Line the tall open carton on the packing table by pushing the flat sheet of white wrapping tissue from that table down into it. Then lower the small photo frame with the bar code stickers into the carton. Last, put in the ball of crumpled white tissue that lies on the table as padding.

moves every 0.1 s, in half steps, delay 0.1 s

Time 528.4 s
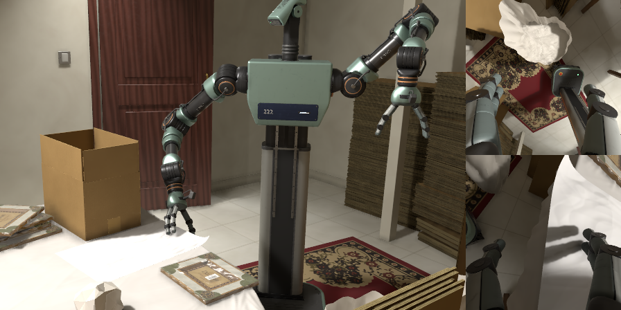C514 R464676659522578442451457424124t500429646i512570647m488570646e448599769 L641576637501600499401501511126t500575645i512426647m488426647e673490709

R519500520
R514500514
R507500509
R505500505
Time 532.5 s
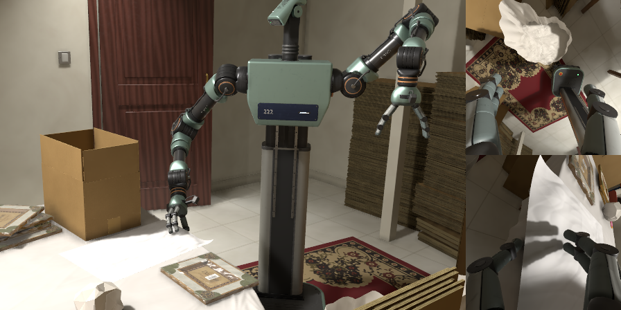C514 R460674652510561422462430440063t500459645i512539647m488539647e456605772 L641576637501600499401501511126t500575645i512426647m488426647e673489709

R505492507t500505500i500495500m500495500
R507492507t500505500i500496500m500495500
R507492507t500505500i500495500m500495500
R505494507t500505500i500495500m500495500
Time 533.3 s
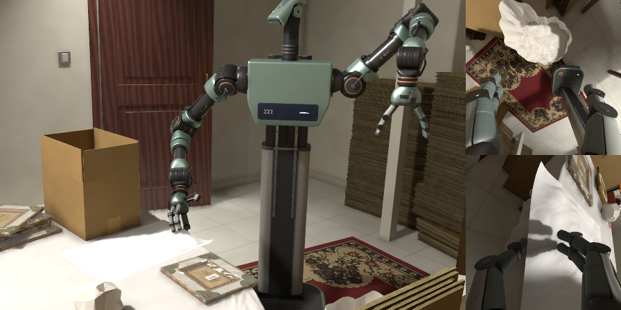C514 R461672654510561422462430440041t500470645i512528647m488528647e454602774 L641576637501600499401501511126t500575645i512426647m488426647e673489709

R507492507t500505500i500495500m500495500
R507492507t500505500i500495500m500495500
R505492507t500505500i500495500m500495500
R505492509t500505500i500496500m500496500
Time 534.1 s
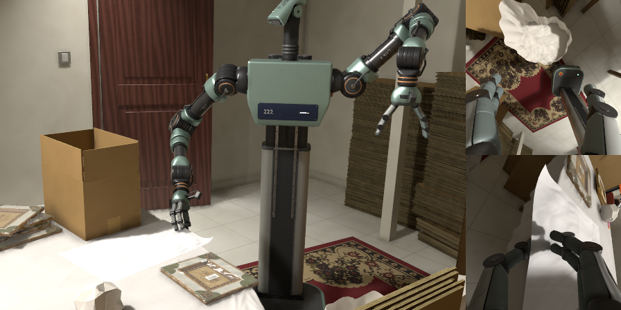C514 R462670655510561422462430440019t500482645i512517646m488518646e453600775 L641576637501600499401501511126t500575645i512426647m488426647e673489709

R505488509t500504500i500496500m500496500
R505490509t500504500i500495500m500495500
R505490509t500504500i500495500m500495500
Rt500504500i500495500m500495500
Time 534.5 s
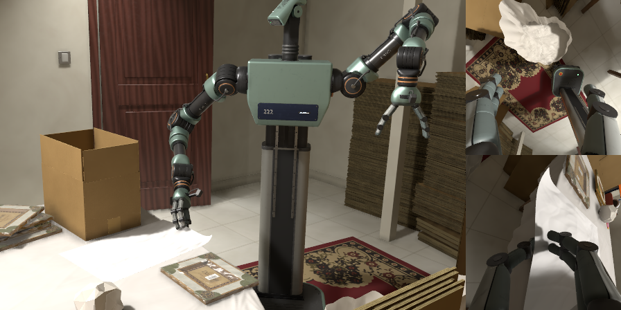C514 R463669656510561422462430440008t500487645i512512647m488512647e452598776 L641576637501600499401501511126t500575645i512426647m488426647e673489709

R503494508t500504500i500495500m500495500
Rt500504501i500495500m500495500
Rt500504501i500495500m500495500
R503496506t500504500i500495500m500495500
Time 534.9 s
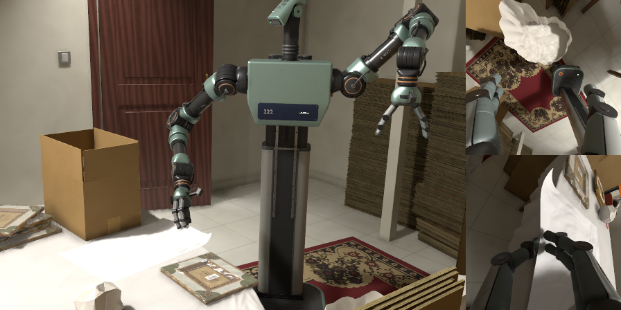C514 R463668657510561422462430440000t500491645i512507647m488508647e451598776 L641576637501600499401501511126t500575645i512426647m488426647e673489709

Rt500506500i500495500m500495500
Rt500506499i500494499m500494499
Rt500505498i500496498m500496498
Rt500516492i500487494m500487494
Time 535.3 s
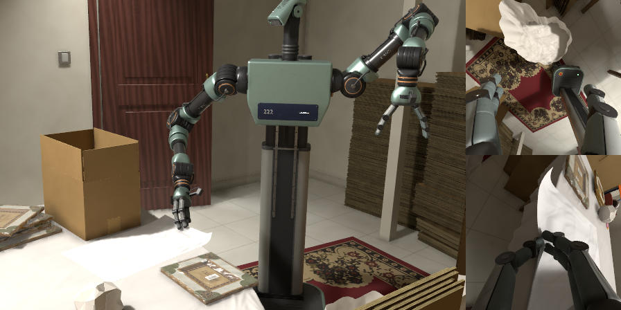C514 R463668657510561422462430440000t500492647i512505648m488506648e451598776 L641576637501600499401501511126t500575645i512426647m488426647e673489709

Rt500524486i500480490m500480490
Rt500527483i500478488m500478488
Rt500525484
Rm500481489
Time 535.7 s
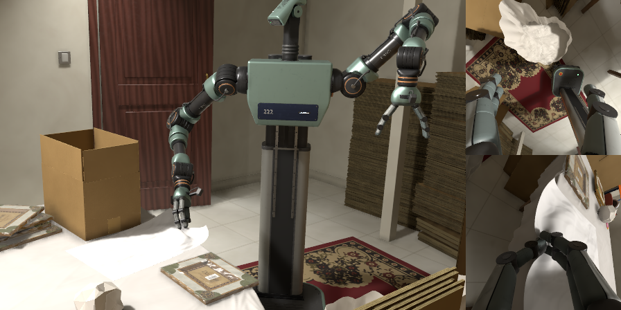C514 R463668657510561422462430440000t500496645i512501646m488502646e451598776 L641576637501600499401501511126t500575645i512426647m488426647e673489709

hold
hold
hold
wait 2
R500490500506502497500
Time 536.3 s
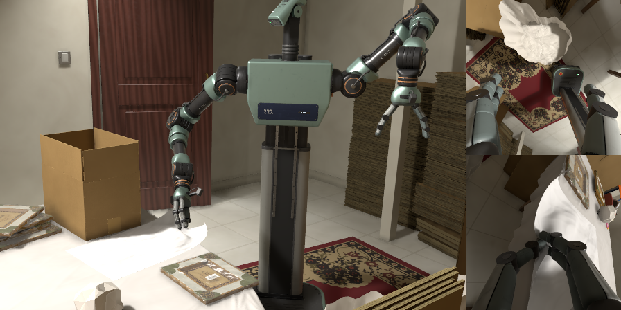C514 R463668657510562422462430440000t500496645i512501646m488502646e451598776 L641576637501600499401501511126t500575645i512426647m488426647e673489709

R499482494511506494500
R496472488517510492500
R494462485522514487500
R494456485524518485500t500523486
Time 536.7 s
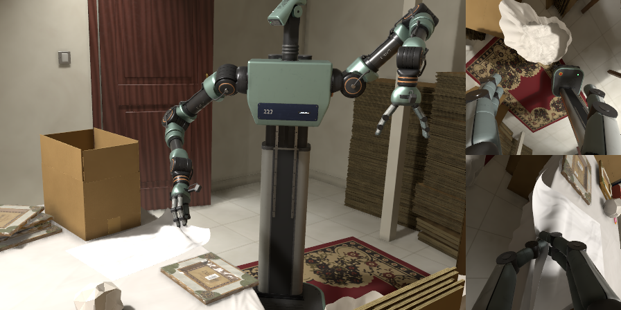C514 R462663654509570429453441435000t500496645i512501646m488502646e444594770 L641576637501600499401501511126t500575645i512426647m488426647e673489709

R496452484524520487500
R496450488524522487500
R496444488522524485500
R492434489520524487500
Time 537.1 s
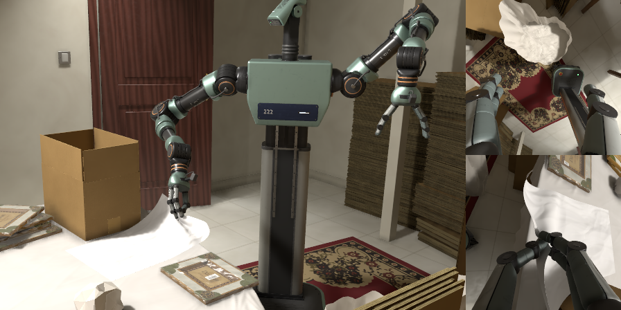C514 R461652650507581442436459435000t500497644i512501646m488502646e435586760 L641576637501600499401501511126t500575645i512426647m488426647e673490709

R488424489519522491500
R485422494516516500500
R481422497511510507500
R478424499508504513500m500482490
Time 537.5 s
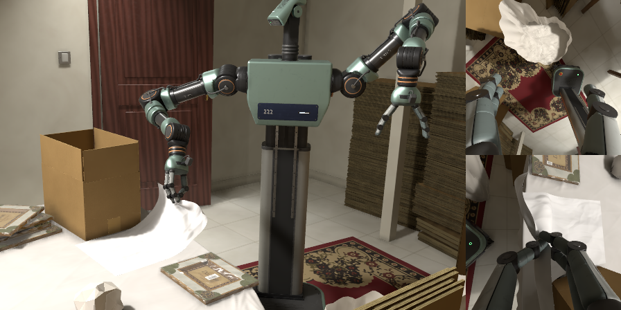C514 R457636647502587451428468439000t500497644i512501646m488502646e425568748 L640576637501600499401501511126t500575645i512426647m488426647e673490709

R476432501504498518500
R478436499503494520500
R480440499503492520500
R482444500502492518500e500424474
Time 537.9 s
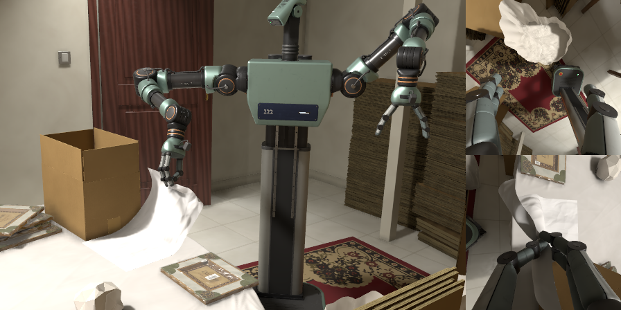C514 R452621644490588454436459435000t500498644i512501646m488502646e422549740 L641576637501600499401501511126t500575645i512426647m488426647e673490709

R482444498502494518500
R483446496502496516500
R485444494506502513500
R481440495507512509500
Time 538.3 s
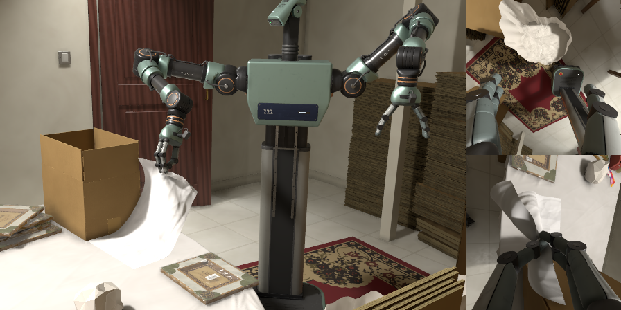C514 R448610642481588456441454433000t500498644i512501646m488501646e426524732 L640576637501600499401501511126t500575645i512426647m488426647e673490709

R479442497508520503500
R480448501507526495500
R482456504505532491500
R486464504502534488500
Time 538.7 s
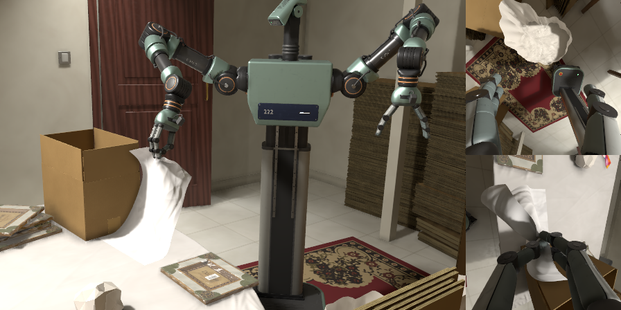C514 R443598641475591465428459444000t500498644i512502646m488501645e434506729 L641576637501600499401501511126t500575645i512426647m488426647e673490709

R488468504502534486500
R490470501502534486500
R492472501502532486500
R494472501502532486500
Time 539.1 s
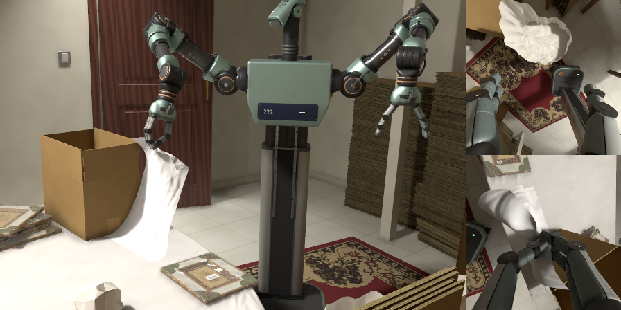C514 R440590640478594474411470466000t500498644i512502647m488500645e439500728 L641576637501600499401501511126t500575645i512426647m488426647e673490709

R494472503500532484500
R494472501500532484500
R494470501502534484500
R494470499502532484500
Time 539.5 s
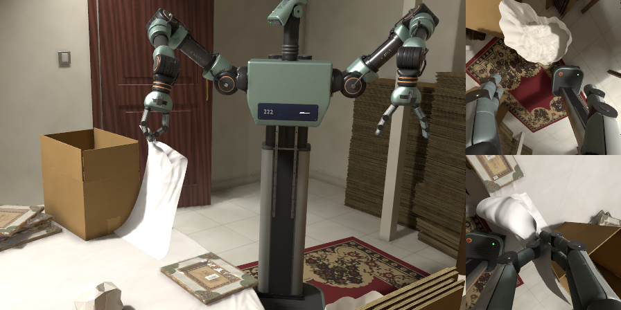C514 R438583639484597479402482490000t500498644i512502647m488500645e442496727 L640576637501600499401501511126t500575645i512426647m488426647e673490709

R494470497502532484500
R492470497504532483500
R490468497506530483500
R487466494508532483500
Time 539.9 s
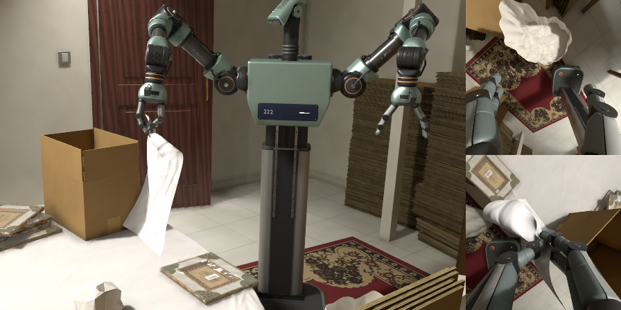C514 R436576637493599485401495513000t500498644i512502647m488500645e445493725 L641576637501600499401501511126t500575645i512426647m488426647e673490709

R487466494510532483500
R485464494510530484500
R481464495512530484500
R475466497516526482500
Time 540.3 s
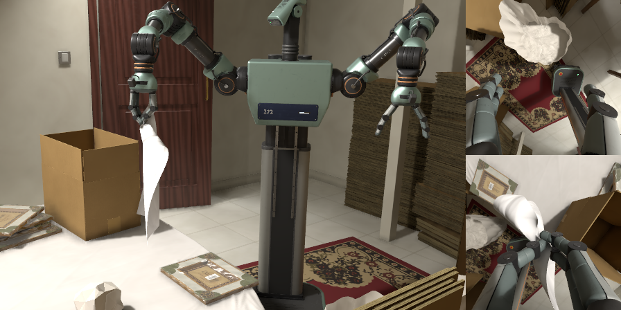C514 R432568635503600495407505536000t500498644i512502647m488499645e449491719 L641576637501600499401501511126t500575645i512426647m488426647e673490709

R472470502520524483500
R465478509520522485500
R462488517520520487500
R467496523519516491500
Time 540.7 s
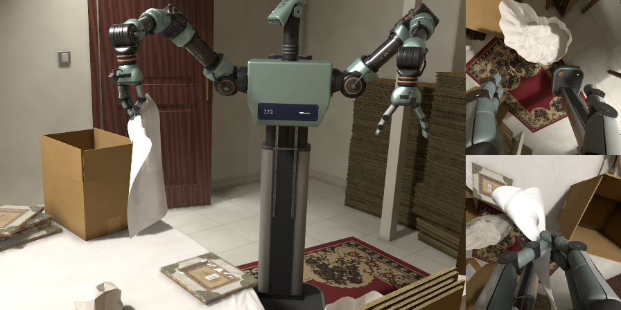C514 R423564636514599508414508551000t500499644i512502647m488499645e449495709 L641576637501600499401501511126t500575645i512426647m488426647e673490709

R477500523514510496500
R488502518
R500502512
R505500509502500502500
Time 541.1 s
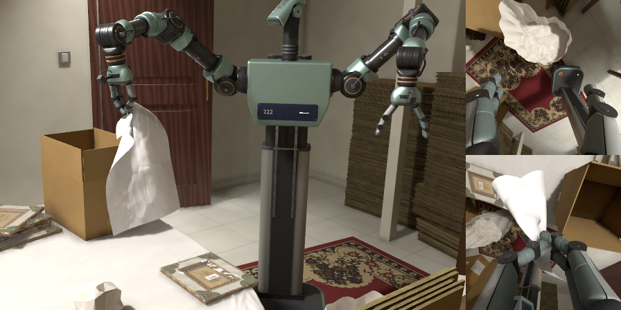C514 R420564638516598512416507553000t500499644i512502647m488499645e448498707 L640576637501600499401501511126t500575645i512426647m488426647e674490709

hold
R505502505
hold
hold
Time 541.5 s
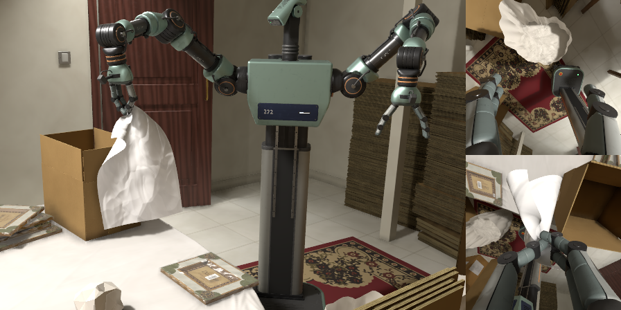C514 R420564638515598513416506553000t500499644i512502647m488499645e449498706 L641576637501600499401501511126t500575645i512426647m488426647e673490709

hold
hold
hold
hold
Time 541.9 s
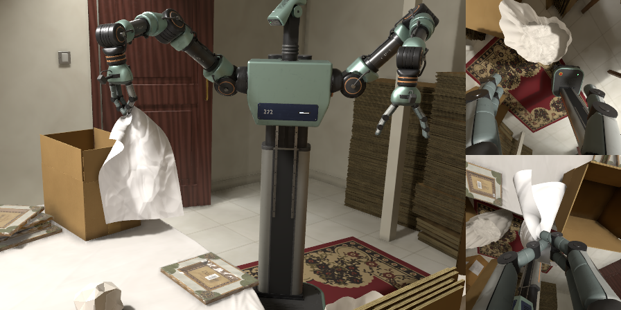C514 R420564638515598513416506553000t500499644i512502647m488499645e449498706 L641576637501600499401501511126t500575645i512426647m488426647e673490709

hold
R492508515502502502500
R477518525505504503500
R459528536507504505500
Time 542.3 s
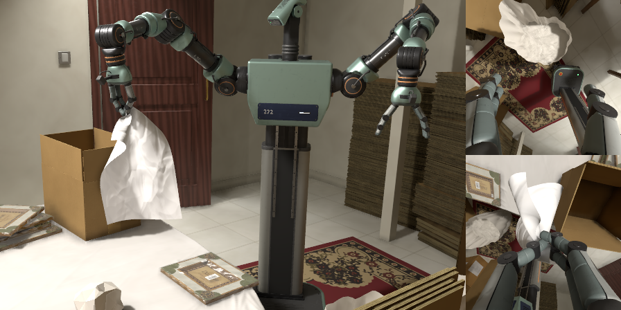C514 R418566640514598514416504554000t500499644i512502647m488499645e447499707 L641576637501600499401501511126t500575645i512426647m488426647e673490709

R445536544507506507500
R436542551508506511500
R433544556506506513500
R437546557506506515500
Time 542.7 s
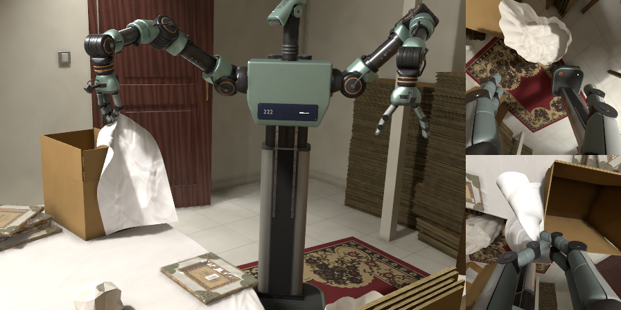C514 R401576650506598518418495558000t500499644i512502647m488499645e440505710 L640576637501600499401501511126t500575645i512426647m488426647e673490709

R442548561506504515500
R446550564508502515500
R452554565510500513500
R459560566510496513500
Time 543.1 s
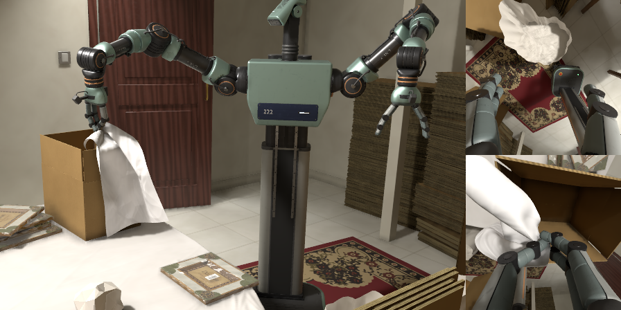C514 R389586660498597523420484557000t500499644i512502647m488499645e434512717 L641576637501600499401501511126t500575645i512426647m488426647e674490709

R465566565510496511500
R474572560508494511500
R477580556505494509500
R482584549503494508500
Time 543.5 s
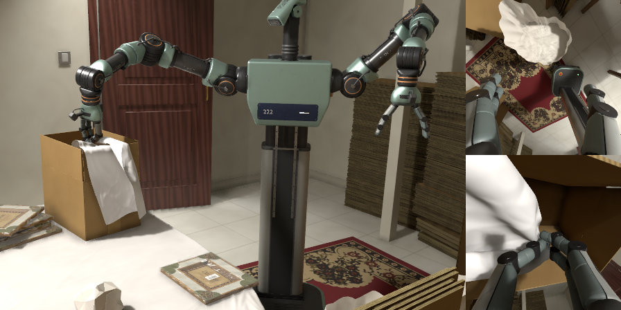C514 R380604672488595528419475552000t500498644i512502647m488499645e428521724 L641576637501600499401501511126t500575645i512426647m488426647e674490709

R484586545501494508500
R485586540499496506500
R487588540497496505500
R487584540494498503500
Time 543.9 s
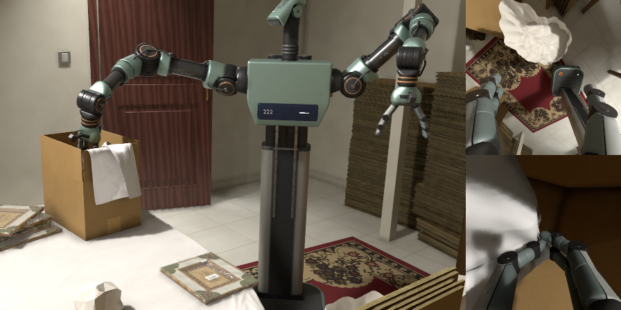C514 R376622677484595526418472550000t500498644i512502647m488499645e425530726 L641576637501600499401501511126t500575645i512426647m488426647e674490709

R486582544492500499500
R482572547490502497500
R482560545487506496500
R482546543485506494500
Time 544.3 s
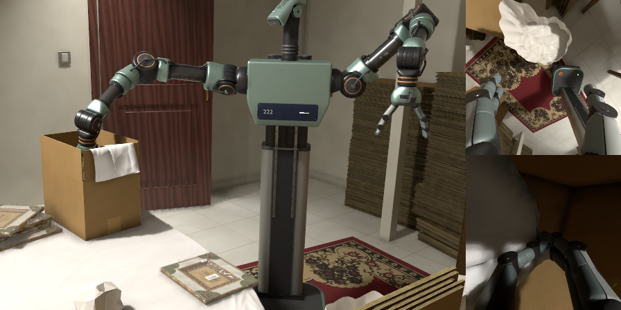C514 R370640683486597519418478553000t500499644i512502647m488499645e424537725 L640576637501600499401501511126t500575645i512426647m488426647e674490709

R483534539485506494500
R490518532487506494500
R499506524489504495500
R507496519
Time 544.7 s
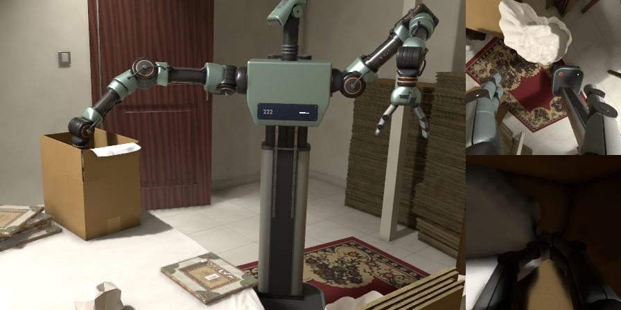C514 R364647687492599510419488558000t500499644i512502647m488499645e423542724 L640576637501600499401501511126t500575645i512426647m488426647e674490709

R512490516498500500500
hold
R516490514500502500500
hold
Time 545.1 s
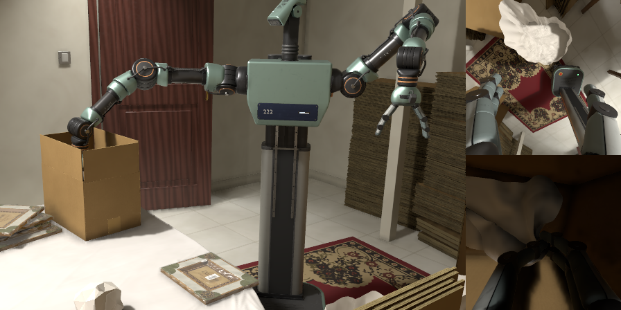C514 R364647687492599509419488558000t500499644i512502647m488499645e423542725 L641576637501600499401501511126t500575645i512426647m488426647e674490709

hold
hold
hold
R516488514
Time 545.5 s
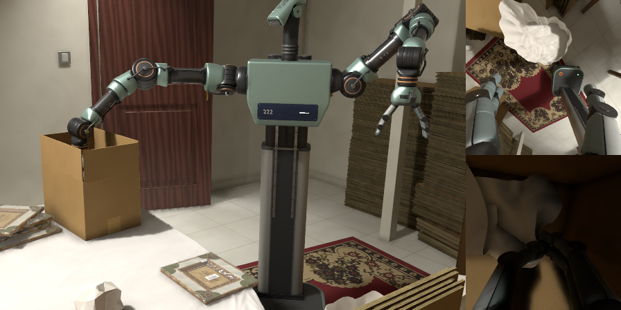C514 R364647687492599509419488558000t500499644i512502647m488499645e423542724 L641576637501600499401501511126t500575645i512426647m488426647e674490709

hold
R516488514
hold
hold
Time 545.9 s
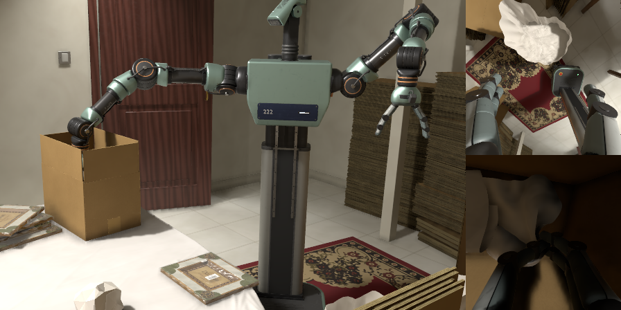C514 R364647687492599509419488558000t500499644i512502647m488499645e423542725 L641576637501600499401501511126t500575645i512426647m488426647e674490709

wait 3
Rt500519488i500482490m500486492 L507500509498506500500t500494500i500506500m500506500
R516488514t500505495i500495495m500499497 L506500511494512501500t500488500i500512500m500512500
R518484514500500500500t500484501i500516500m500513500 L504500512490520503500t500488500i500512500m500512500
R524478511502498498500t500472502i500522500m500528502 L500498512488528504500t500490500i500511500m500511500
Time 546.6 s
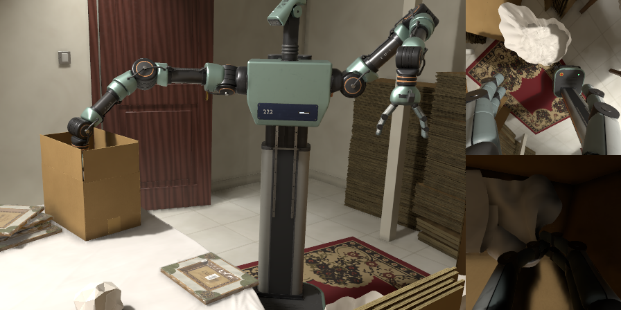C514 R364647687492599509419488558000t500499643i512503646m488499644e423542726 L640576637500600496402501518115t500567646i512435647m488435647e676492711

R535460501504496497500t500469503i500523501m500529503 L498498512486532504500t500493500i500511500m500511500
R545444492506492497500t500475502i500521501m500527502 L496500513486534504500t500495500i500511500m500511500
R552428485508492497500t500490500i500511500m500512500 L494502513486534504500t500495500i500511500m500511500
R554416480508492499500t500498500 L492506513487534506500t500494500i500511500m500511500
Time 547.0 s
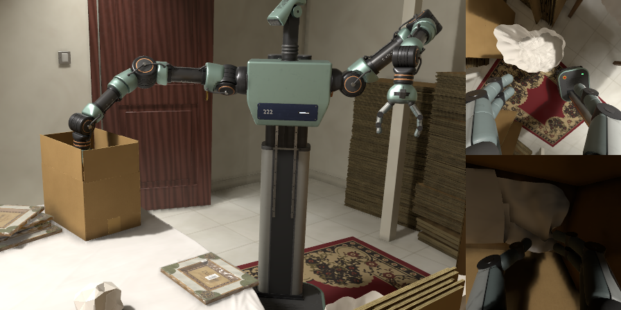C514 R370637682493599512416488553046t500466645i512529647m488531646e423539730 L636575637495599484410502544091t500557646i512449647m488449647e682497716

R554408479506492503500t500502500m500499500 L488510514487534508500t500493500i500511500m500511500
R550408479505494503500m500499500 L486512514487532510500t500492500i500511500m500511500
R544406482501498504500 L480518517489532512500t500491500i500511500m500511500
R540406484499500504500 L478524517490532516500t500491500i500505500m500505500
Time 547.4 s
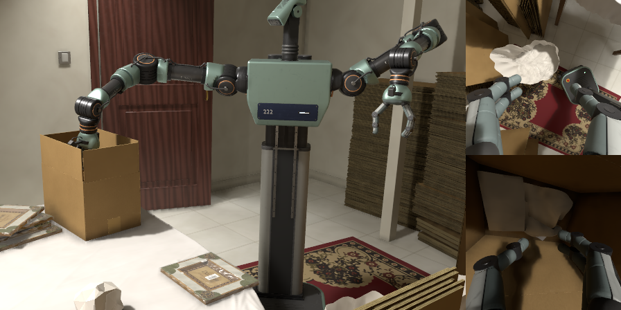C514 R378620674490598515414484549045t500468645i512531646m488531646e423536735 L630576637486596477422503563072t500550646i512460647m488460647e688506717

R539404491496502503500 L475530522493528523500t500491500i500505500m500505500
R536404497496504503500 L477532525498520527500t500491500
R530404500494504503500 L480534531502514528500t500499499
R524408499492504503500t500495500i500505500m500505500 L481532535506510529500t500491498i500509498m500509498
